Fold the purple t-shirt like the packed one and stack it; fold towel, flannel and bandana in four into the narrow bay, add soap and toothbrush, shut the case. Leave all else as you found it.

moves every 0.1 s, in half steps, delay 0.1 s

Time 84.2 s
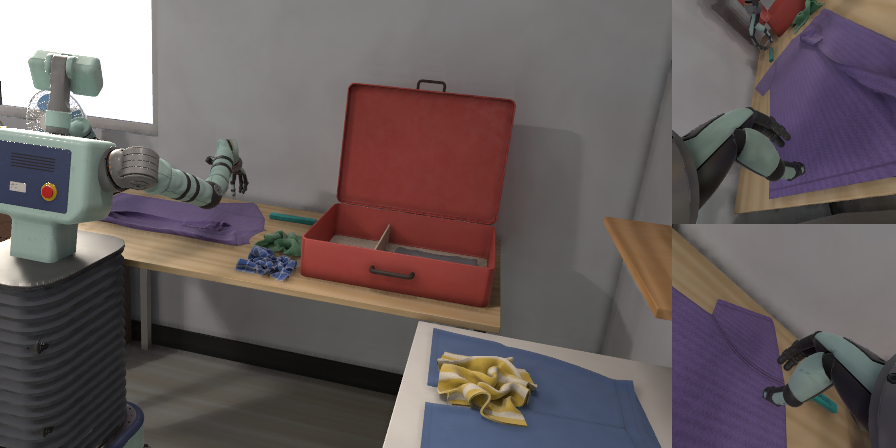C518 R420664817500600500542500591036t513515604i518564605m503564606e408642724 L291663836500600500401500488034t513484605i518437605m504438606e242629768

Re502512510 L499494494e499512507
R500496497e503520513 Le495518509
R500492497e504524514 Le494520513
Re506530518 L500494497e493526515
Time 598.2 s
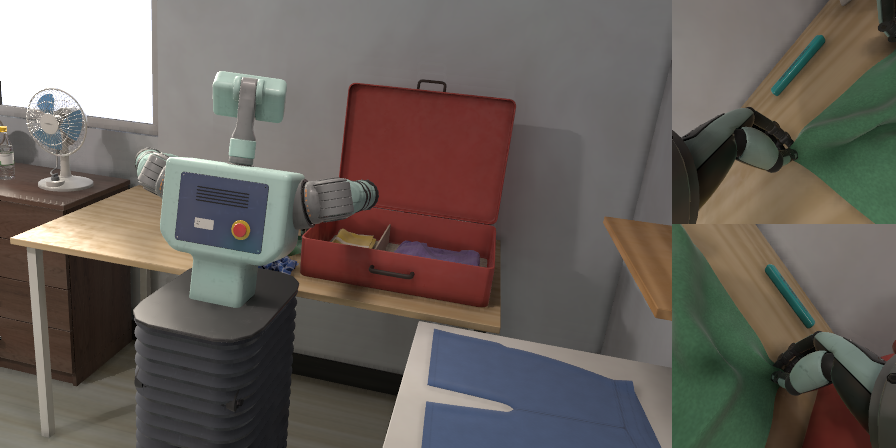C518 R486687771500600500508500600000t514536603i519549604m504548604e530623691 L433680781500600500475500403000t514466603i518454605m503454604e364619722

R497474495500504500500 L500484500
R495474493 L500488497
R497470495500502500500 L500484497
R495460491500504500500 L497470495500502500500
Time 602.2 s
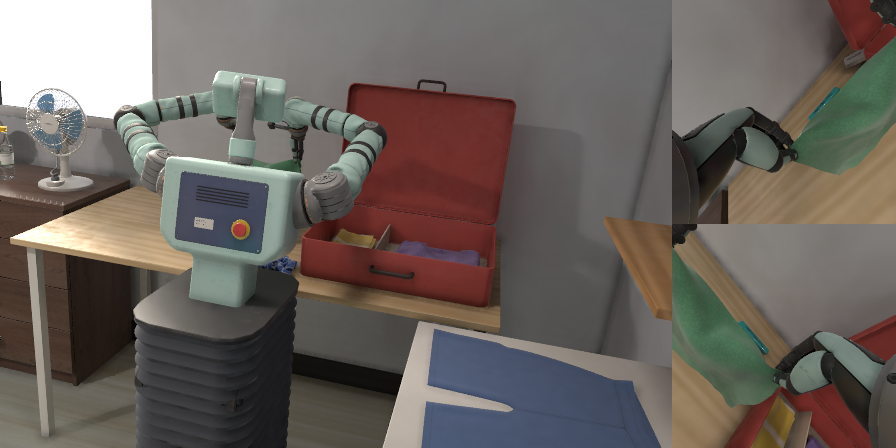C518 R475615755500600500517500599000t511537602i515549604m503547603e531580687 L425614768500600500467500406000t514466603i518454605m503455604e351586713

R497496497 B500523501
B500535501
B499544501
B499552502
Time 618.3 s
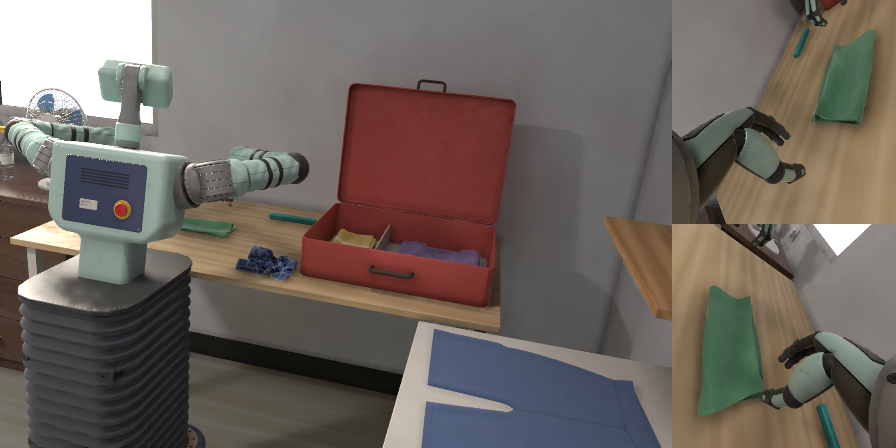C518 R416661776500600501449499586044t512511604i518567605m503568606e477609700 L335658792500600500424500435039t512486604i518435605m503435605e263605727

R501498496
hold
hold
hold
R483504502500486500500
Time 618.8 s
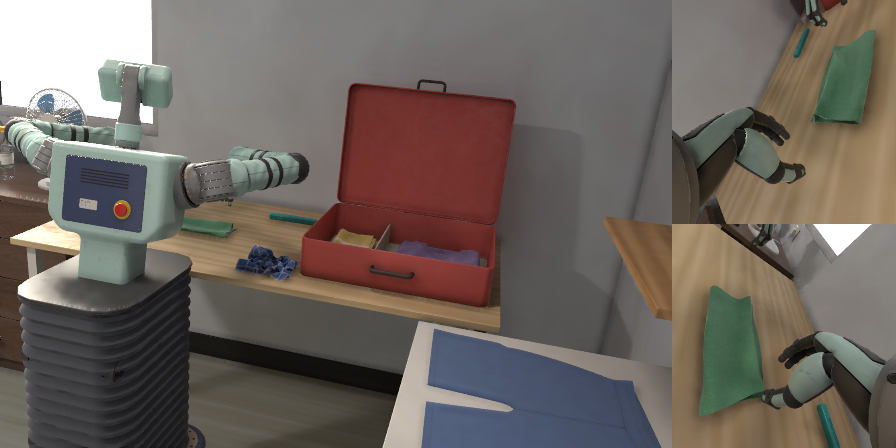C518 R416661775500600501450499586044t512511604i518567605m503568606e477609700 L335658791500600500424500435039t512486604i518435605m503435605e263605727

R465512505500472500500t500499500
R460516508499468502500 L500498497
R460516508499466502500
R461514507500466500500
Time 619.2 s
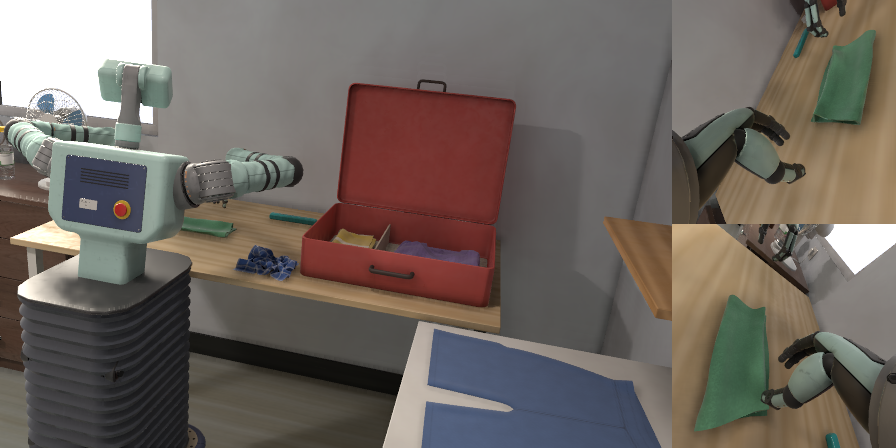C518 R409664777500600500433500574044t512511604i518567605m503568606e472613703 L335658791500600500424500435039t512486604i518435605m503435605e263605727

R461514507503468500500i500501500
R459516505502468501500
R461516507500468500500
R461516507500468500500
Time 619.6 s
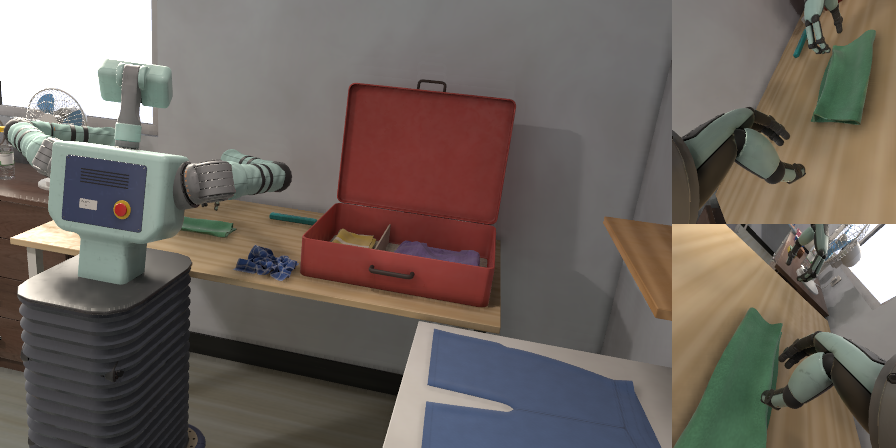C518 R400668779500600500416500555045t512511604i518568605m503568606e464619708 L335658791500600500424500435039t512486604i518435605m503435605e263605727

R461514507500468500500
R461514507500466500500
R464516506502468501500
R477524502503482500500
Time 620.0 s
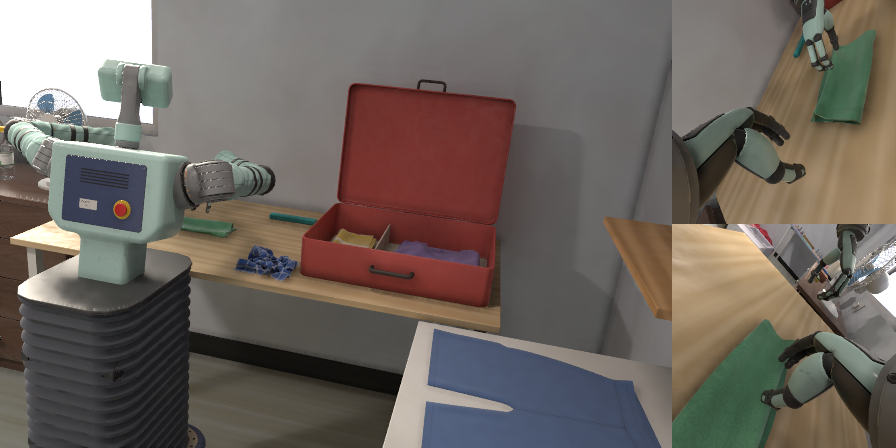C518 R391672781500600499405500532045t512511604i518568605m503568606e451624713 L335658791500600500424500435039t512486604i518435605m503435605e263605727

R494532498
R501534496
R503536497
R501536496
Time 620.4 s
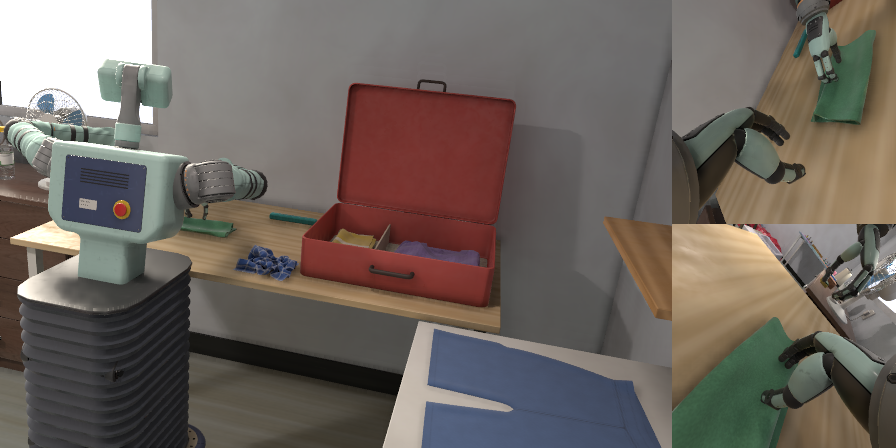C518 R389680782500600500404500527045t512511604i518568605m503568606e445628714 L335658791500600500424500435039t512486604i518435605m503435605e263605727

R501532496
R501518496500500500500
R503504497
Rm500501500
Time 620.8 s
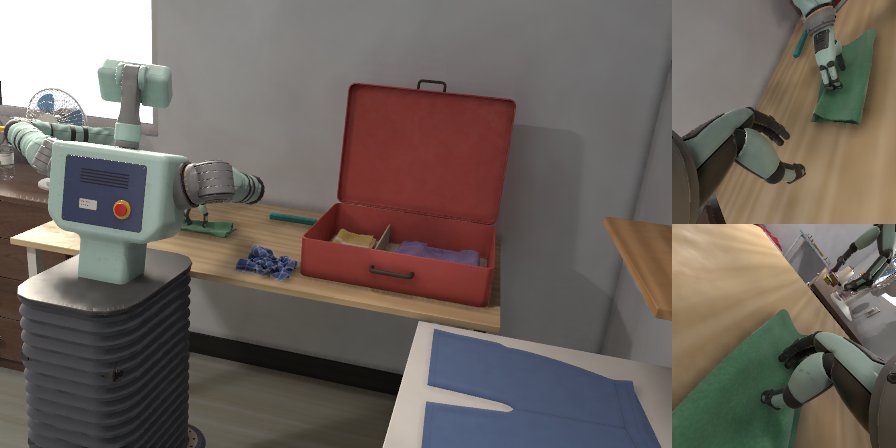C518 R389686782500600499404500527045t512511604i518568605m503568606e443632713 L335658791500600500424500435039t512486604i518435605m503435605e263605727

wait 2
Rt501499500
R501500496m501501499
R501502496
hold
Rt500499500
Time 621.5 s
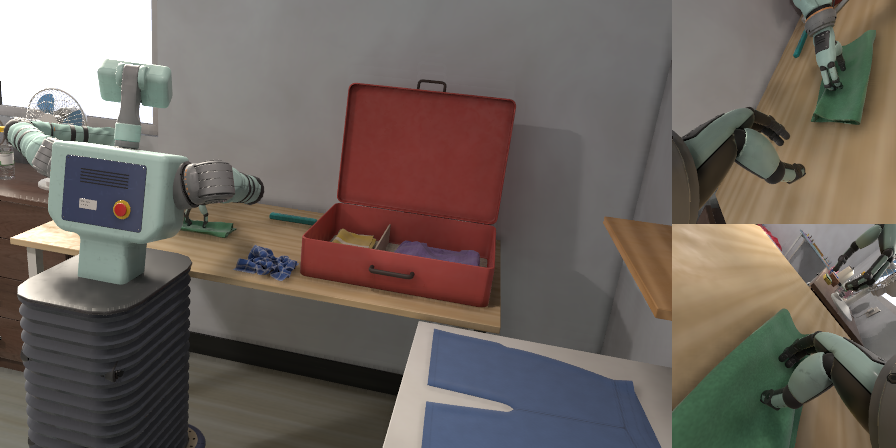C518 R389687782500600500404500527046t513510604i518568605m504569604e443632713 L335658791500600500424500435039t512486604i518435605m503435605e263605727

R500500497m500500501
R500502497
hold
R503502497
hold
Ri499501500m499501501
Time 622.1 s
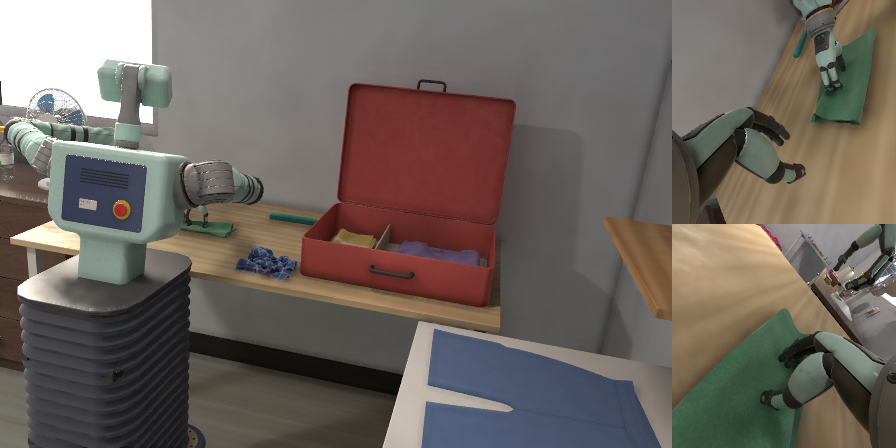C518 R389687782500600500404500527046t513510604i517568605m503568605e443632713 L335658791500600500424500435039t512486604i518435605m503435605e263605727

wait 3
Rt500502500i500499500m500499500
Rt501509500i500494500m500497500
R503504497t501516498i500490499m500495499
Rt501518497i500489499m500494499
R503502497t501517496i500488498m500492499
Rt501509499i500492499
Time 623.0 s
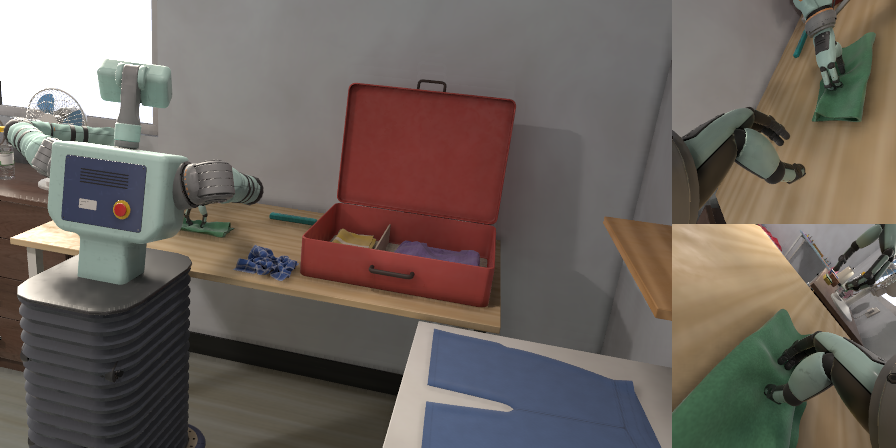C518 R388687782500600500404500527029t513521603i517561605m503564604e443632713 L335658791500600500424500435039t512486604i518435605m503435605e263605727

Rt500503500i500495499
Rt500497501i500500501m500500501
R504502495t499491502i500504501m500503501
Rt499489502i500506501m500504501
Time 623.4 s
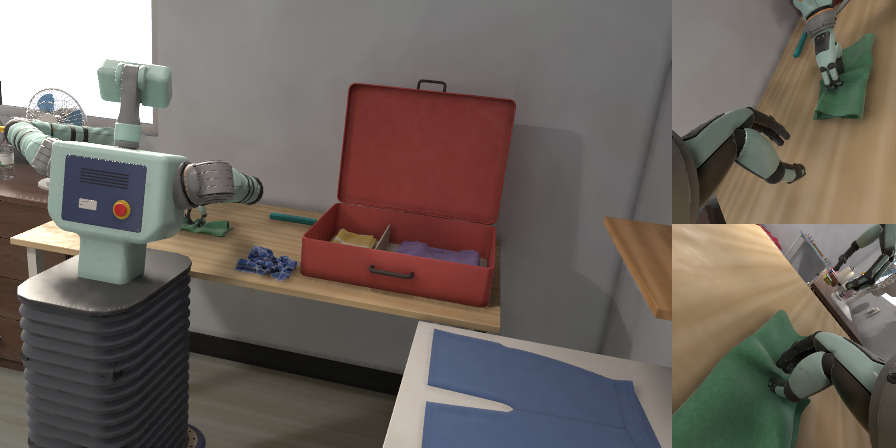C518 R388687782500600500404500527018t513527603i517557605m503559604e442632713 L335658791500600500424500435039t512486604i518435605m503435605e263605727

Rt499489502m500504501
Rt500491501i501506500m500504501
Rt500492501i501505501
Rt500493501i501505501
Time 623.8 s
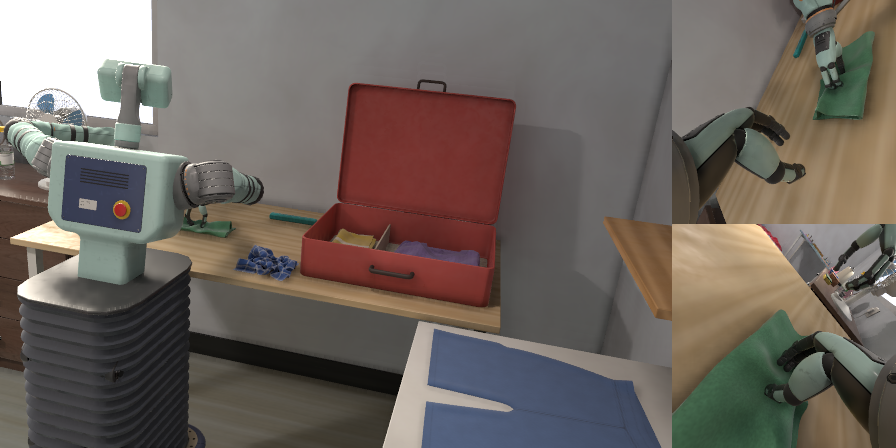C518 R389687782500600500404500527031t513518604i518561605m503561604e443632713 L335658791500600500424500435039t512486604i518435605m503435605e263605727

Rt500500501i500502500
Rt501508499i500497499m500499500
Rt501516497i499492499m500496500
Rt502519495i499489498m500495499
Rt502522493i499486497m500493499
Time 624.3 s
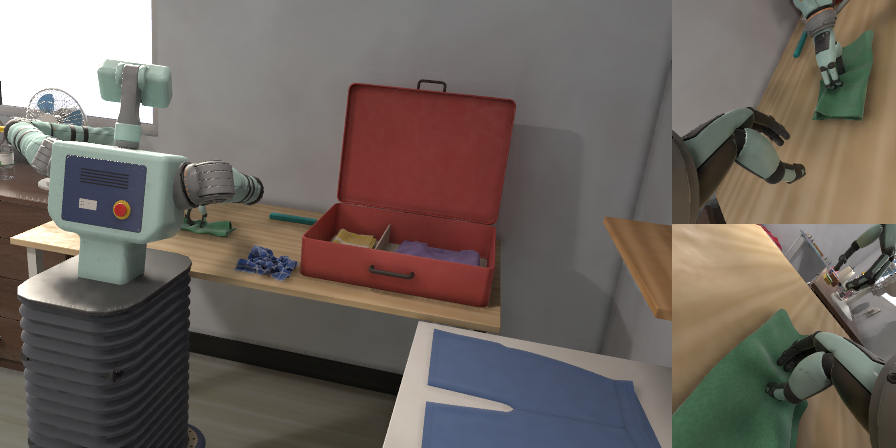C518 R389687782500600500404500527022t513525604i517558605m503560604e443632713 L335658791500600500424500435039t512486604i518435605m503435605e263605727

Ri500488497m500493499
R503500497t502514495i500489497m500494499
Rt501511496
R503502497t502514494i500488496m500494498
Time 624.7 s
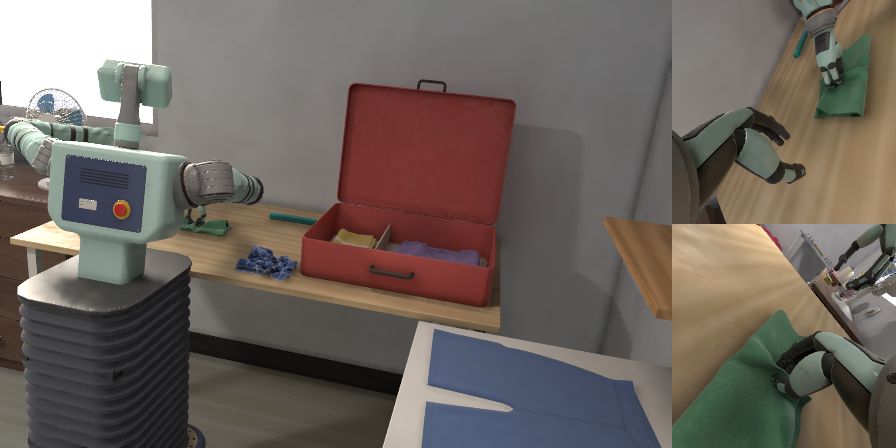C518 R389687782500600500404500527007t513534601i517553604m503554604e443632713 L335658791500600500424500435039t512486604i518435605m503435605e263605727

Rt501512495i500489497m500495499
Rt502517492i499486495m501493498
Rt502518492i499484495
Rt502519491i499484494m500493498
R503504497i500484494m500493498
R503504497t503520491i500483494m500492498
hold
R503502497t502520490i499483493m500492497
Rt502521490i499482493m500491497
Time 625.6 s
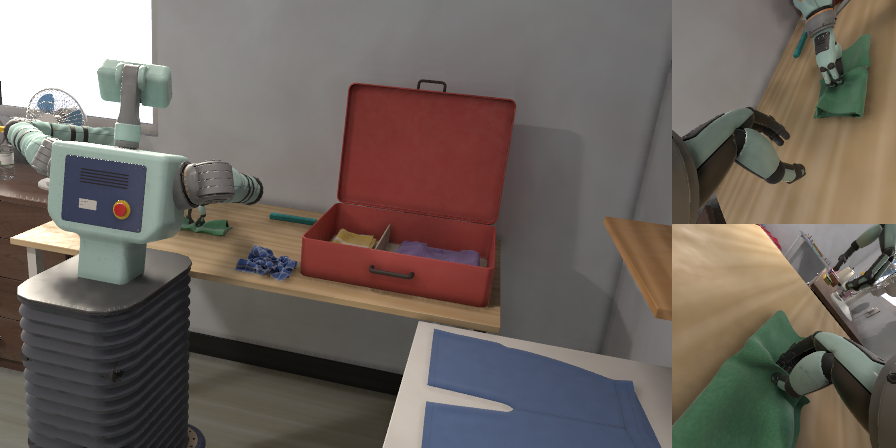C518 R388687782500600500404500527004t514535602i518552605m503552605e442632713 L335658791500600500424500435039t512486604i518435605m503435605e263605727

Rt502522489
Rm501491496
hold
Ri496483493
Rm500491496
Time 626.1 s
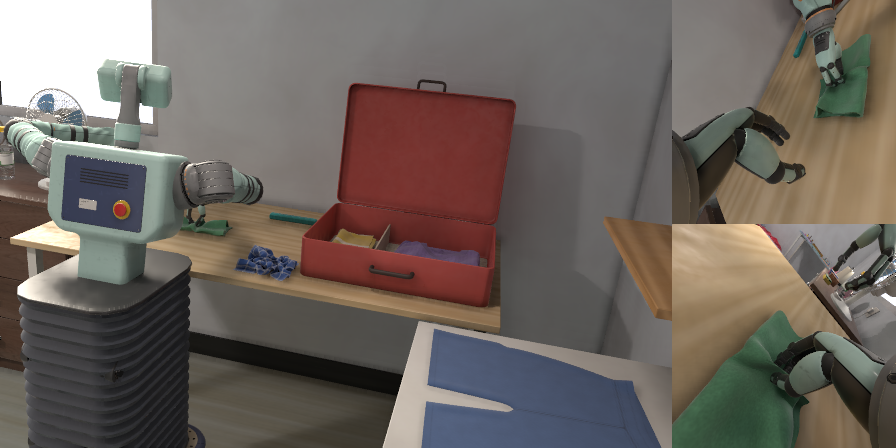C518 R388687782500600500404500527004t514534602i521550605m504551605e442632713 L335658791500600500424500435039t512486604i518435605m503435605e263605727

hold
hold
hold
R505492497
R505482497
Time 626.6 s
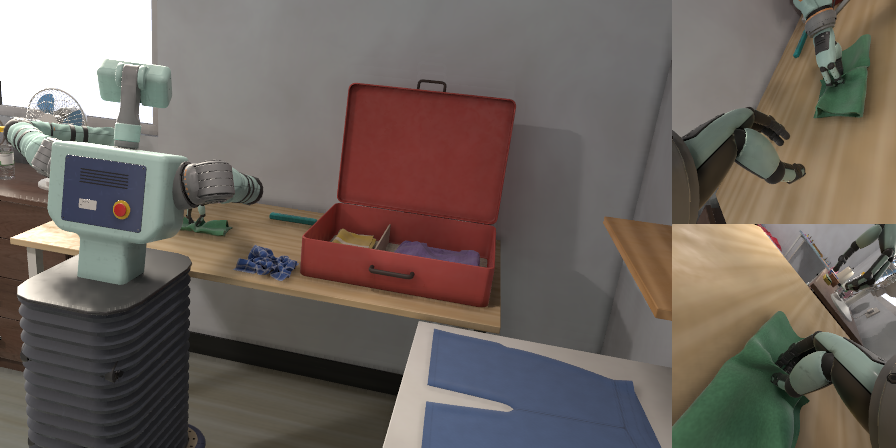C518 R388687782500600500404500527004t513534602i519550605m504551605e442632713 L335658791500600500424500435039t512486604i518435605m503435605e263605727

R504474498t503523488i498482492
R503470497m500491496
R504470495
R504468495t502524488i494485493m500490496
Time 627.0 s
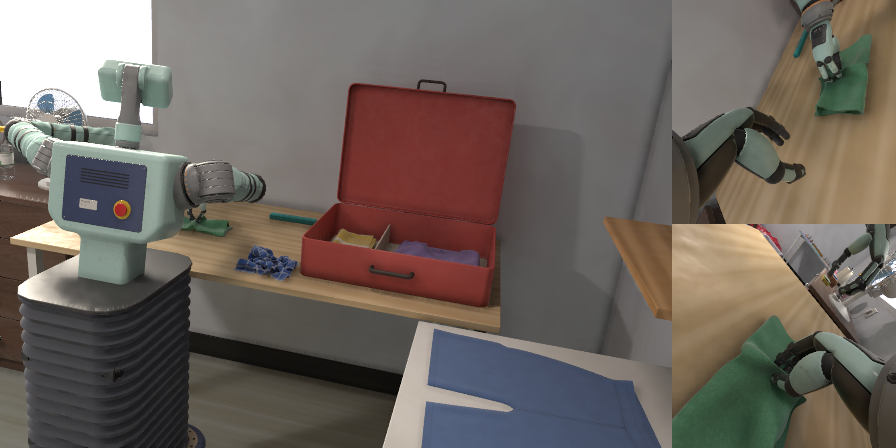C518 R389683782500600499404500527003t514534603i523548605m504551605e444630713 L335658791500600500424500435039t512486604i518435605m503435605e263605727

R501462496
R501456496500502500500
R502452494500504500500t504524488i495484493
R502452494
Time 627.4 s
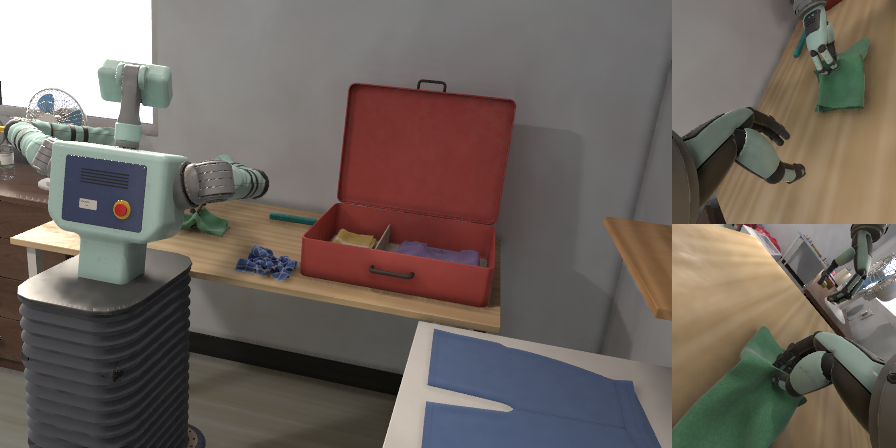C518 R389675782500600500404500528003t512535603i520548605m503551605e447626714 L335658791500600500424500435039t512486604i518435605m503435605e263605727

R502452494500502500500i498483492m501490496
R501452493500504500500
R502452494t508524488
R502452494500502500500
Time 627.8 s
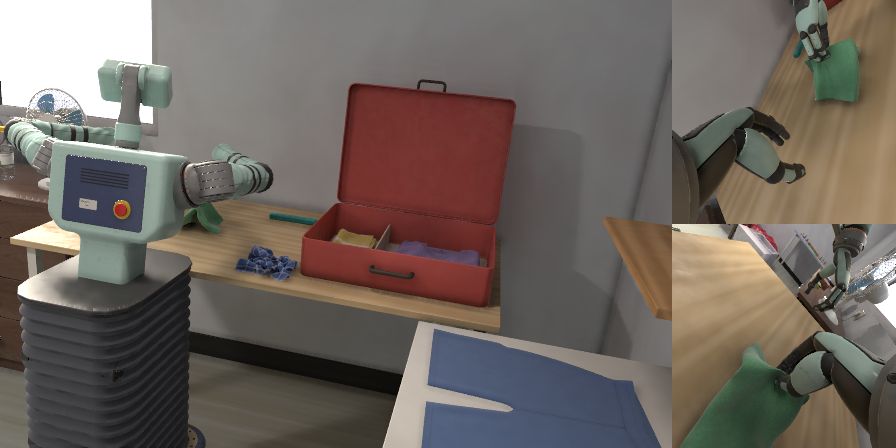C518 R389665781500600500405500530003t508535603i513549605m503551605e450621714 L335658791500600500424500435039t512486604i518435605m503435605e263605727

R501452496500504500500m501489495
R501452496e503470503
R502452494500502500500
R502456494500502500500
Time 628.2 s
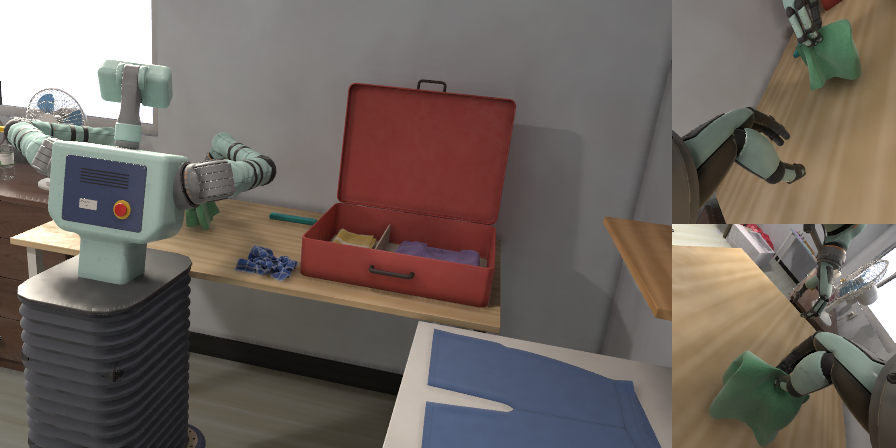C518 R389655780500600500405500532003t508535603i514549605m503551605e452615714 L335658791500600500424500435039t512486604i518435605m503435605e263605727

R501470496
hold
hold
hold
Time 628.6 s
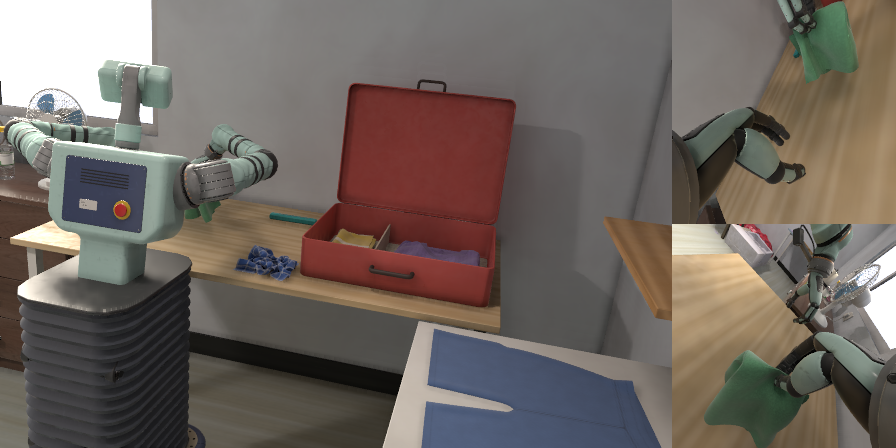C518 R389649780501600500406501533003t508535603i514549605m503551605e452612714 L335658791500600500424500435039t512486604i518435605m503435605e263605727

hold
hold
R503498497
hold
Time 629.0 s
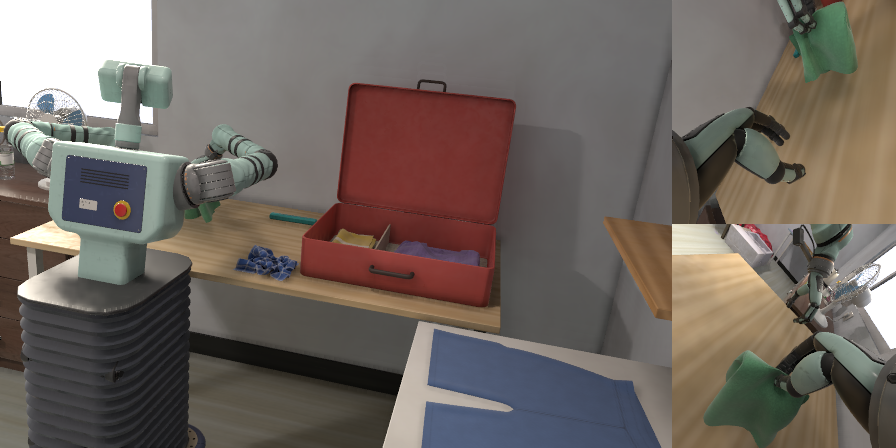C518 R389649780501600500406501533003t508535603i514549605m503551605e452612714 L335658791500600500424500435039t512486604i518435605m503435605e263605727

hold
hold
hold
hold
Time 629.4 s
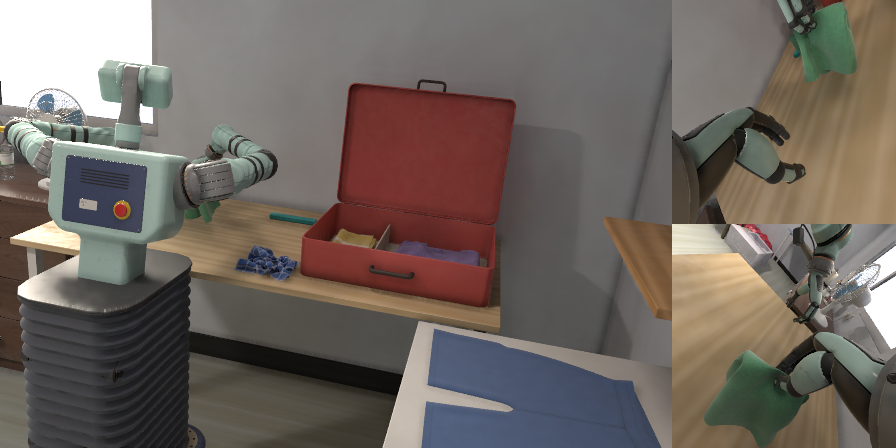C518 R390649780501600500406501533003t508535603i514549605m503551605e452612714 L335658791500600500424500435039t512486604i518435605m503435605e263605727

R517488480500514500500 L513488487500504500500
R532480464497526500500 L525480476500508500500
R539476459496530499500 L530476470500508500500
R539476459494530498500 L529476472500508500500
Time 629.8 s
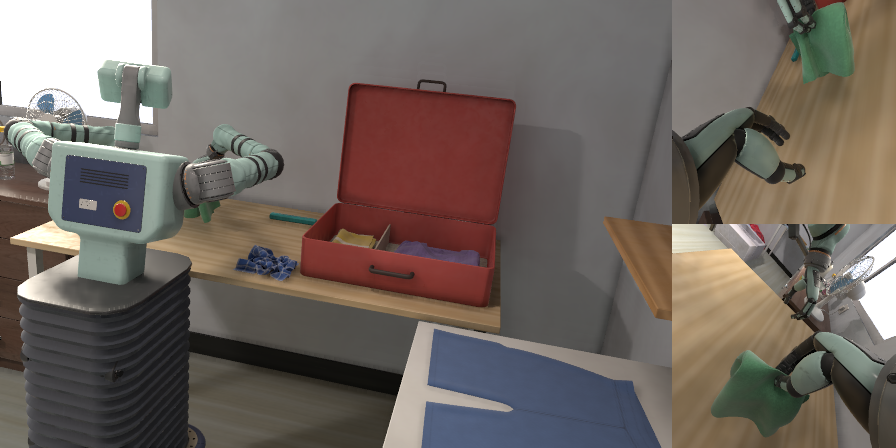C518 R393648777501600499409501542003t508535603i514548605m503551605e459610711 L337657789500600500422500437039t512486604i518435605m503435605e263604728

R536478460494530498500 L527478473500508500500
R536478460496528499500 L527480473500510500500m500501500e508492506
R536478460496528499500 L526478475500510500500e508490506
R536478460494530498500 L527476473500508500500e508494506
